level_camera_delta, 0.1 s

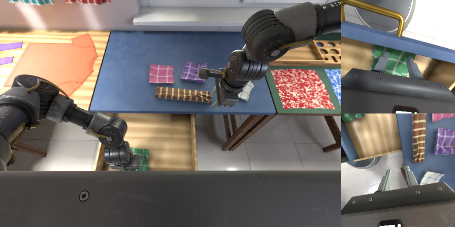R 158 514 328, -14 98 14, 0 -14 99, 35. L -178 772 137, 1 100 -7, -100 1 0, 49. Base. Head 0 62. Camera 1487, 0 88 47, 100 0 0

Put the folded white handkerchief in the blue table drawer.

R500500500 L498468513504504500499 E499500
